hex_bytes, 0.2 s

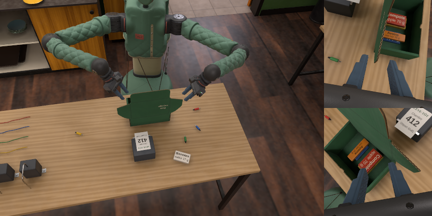R -163 1174 928, 54 82 -19, -41 6 -91, 37. L 177 1187 937, -57 81 -11, -19 0 98, 35. Base. Camera 1423, 3 81 58, 100 -4 0

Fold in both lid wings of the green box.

7A88F779C8FA80F665AA7800800800800800800AE8800800800
